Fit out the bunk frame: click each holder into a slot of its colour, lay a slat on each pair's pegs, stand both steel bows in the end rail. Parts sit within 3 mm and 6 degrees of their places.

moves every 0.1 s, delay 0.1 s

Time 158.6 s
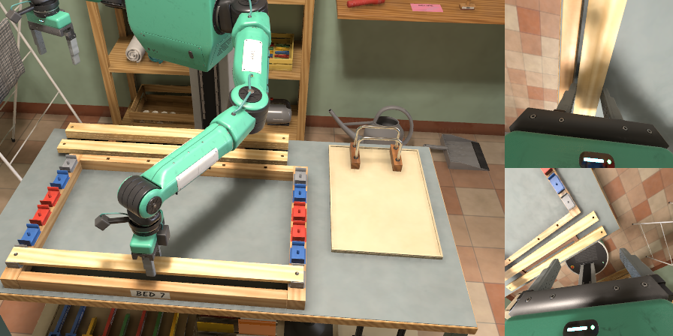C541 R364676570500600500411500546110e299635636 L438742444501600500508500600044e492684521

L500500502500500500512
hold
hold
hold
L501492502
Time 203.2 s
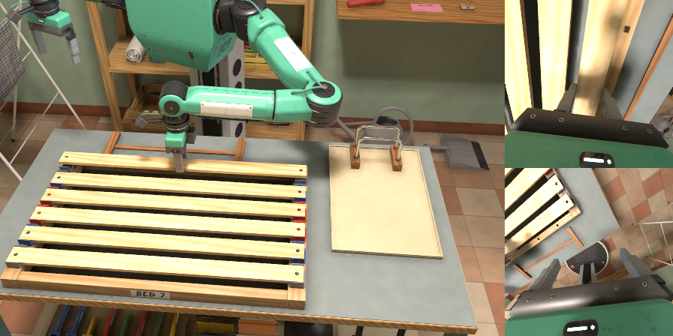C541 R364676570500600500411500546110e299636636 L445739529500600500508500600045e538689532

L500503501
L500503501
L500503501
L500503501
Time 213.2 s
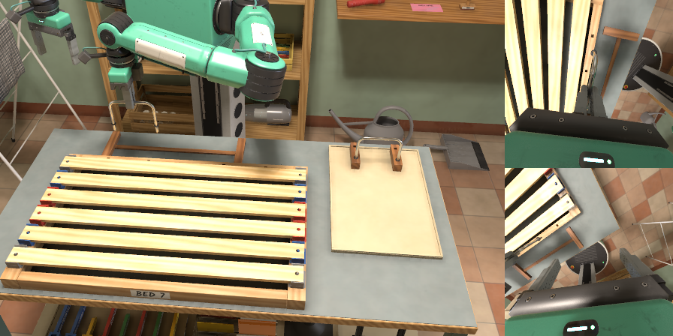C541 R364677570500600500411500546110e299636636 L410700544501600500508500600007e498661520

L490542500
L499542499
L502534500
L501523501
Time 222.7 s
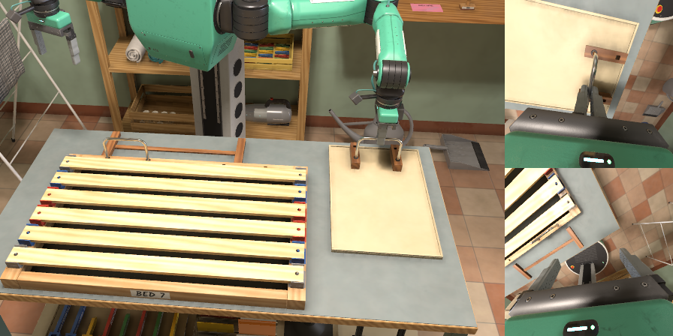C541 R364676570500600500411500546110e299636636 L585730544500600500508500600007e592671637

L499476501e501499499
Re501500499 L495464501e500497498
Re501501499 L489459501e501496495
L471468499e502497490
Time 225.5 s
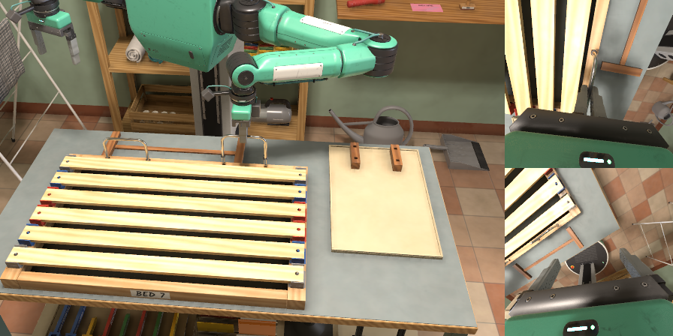C541 R364676570500600500411500546110e299636636 L489722536501600500508500600007e577672564

L500504502
L500504502
L499504501499500500500
L499504501
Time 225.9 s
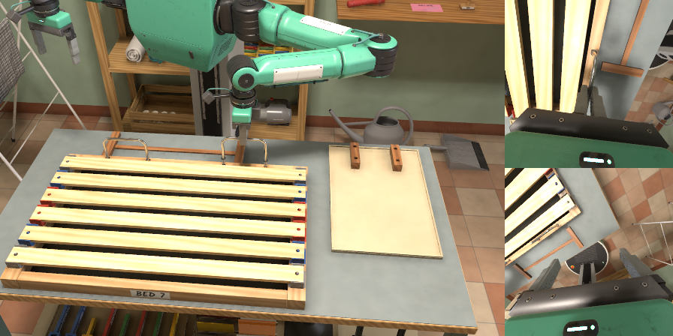C541 R364676570500600500411500546110e299636636 L489724536501600500508500600007e577672564

L500503501
L500503502
L500504502
L499504501
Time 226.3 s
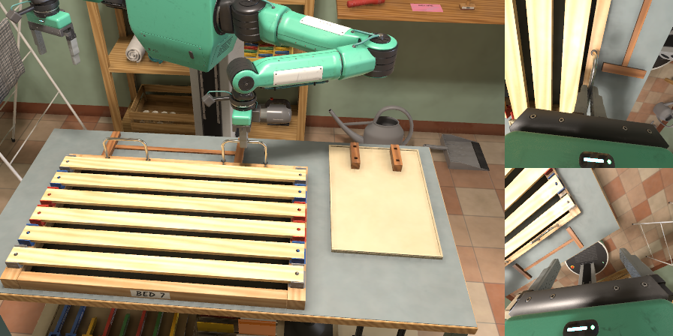C541 R364676570500600500411500546110e299636636 L489727536501600500508500600007e577672564

L499504501
L500504501
L500504502
L500503501
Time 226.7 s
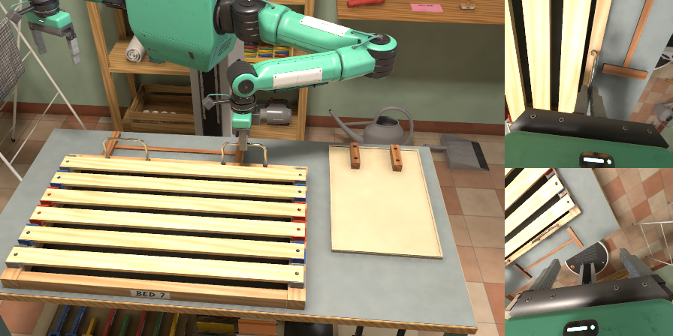C541 R364676570500600500411500546110e299636636 L489729536501600500508500600007e577672564

hold
hold
L499499501500500500521
hold
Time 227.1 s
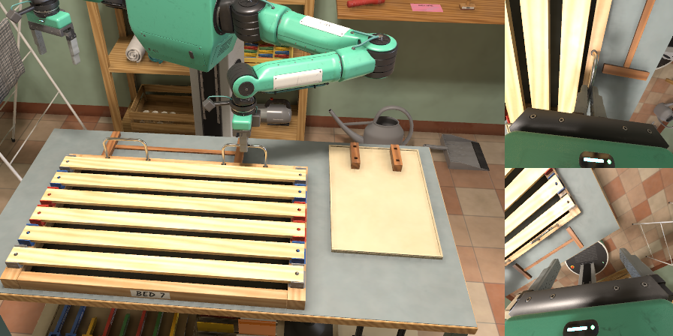C541 R364676570500600500411500546110e299636636 L489730536501600500508500600009e577672564

hold
hold
L500499502
L500493502
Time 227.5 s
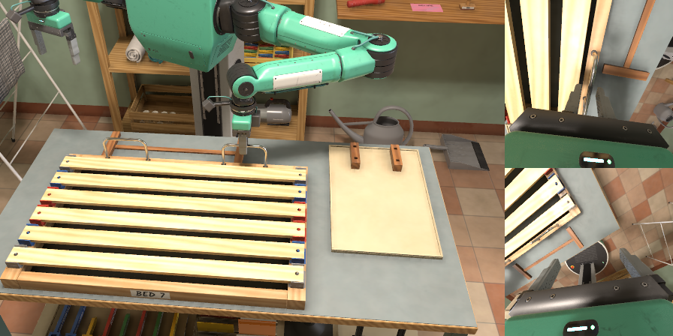C541 R364676570500600500411500546110e299636636 L489730536501600500508500600028e577672564

L500483501
L500470501
L500460501
L499458502
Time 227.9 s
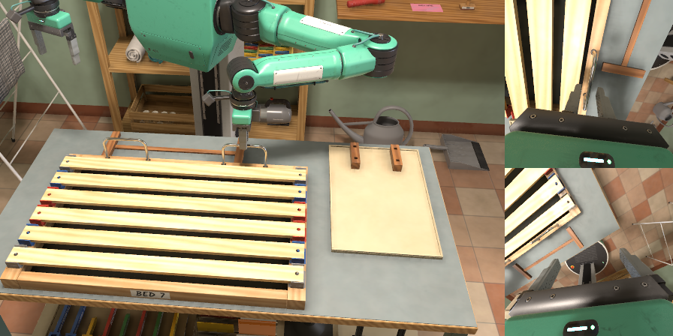C541 R364676570500600500411500546110e299636636 L489724536500600500508500600028e577672564

L499461501
L500469501
L500478501e495495495
L500488502e496496496
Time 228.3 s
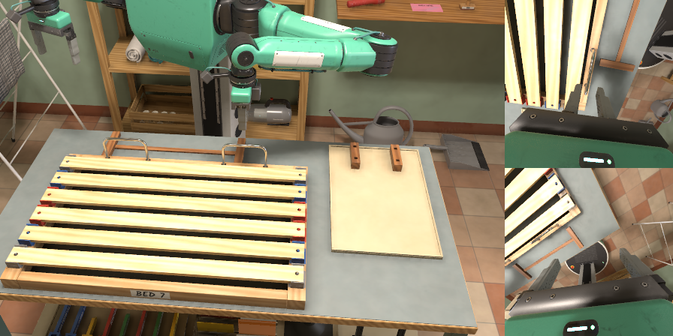C541 R364676570500600500411500546110e299636636 L489708536500600500508500600028e576670563

L500495502500500500540e497498498
L500499502500500500540e498501498
L500499501500500500540e498500498
L499499501500500500520e498500499
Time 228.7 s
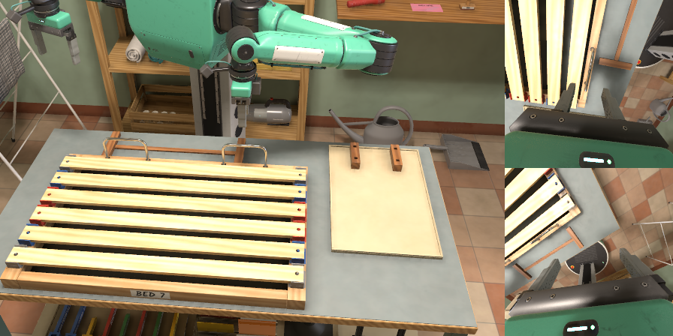C541 R364676570500600500411500546110e299636636 L489705536500600500508500600071e576669562

Le499500499
hold
hold
hold
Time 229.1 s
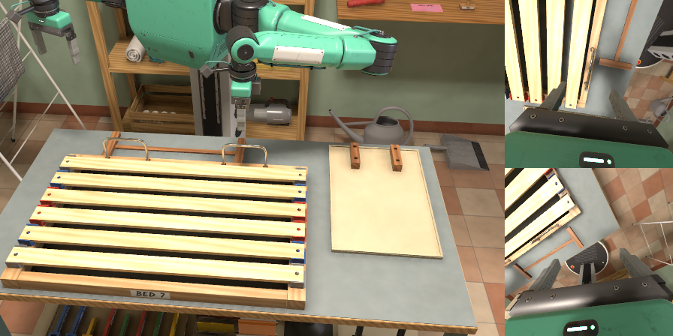C541 R364676570500600500411500546110e299636636 L489705536500600500508500600080e576669562

hold
hold
hold
hold
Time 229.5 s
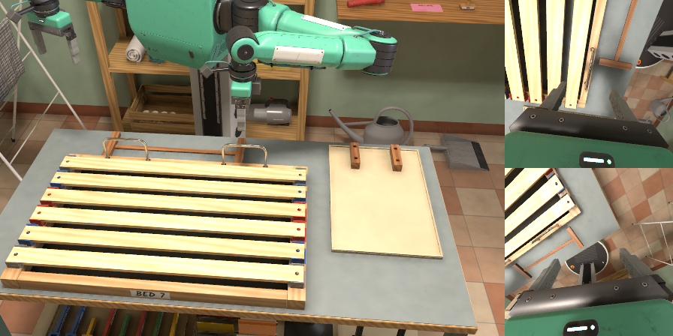C541 R364676570500600500411500546110e299636636 L489705536500600500508500600080e576669562

hold
hold
hold
hold
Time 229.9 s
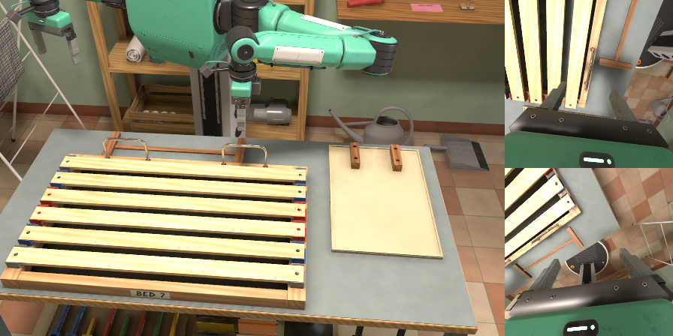C541 R364676570500600500411500546110e299636636 L489705536500600500508500600080e576669562

done
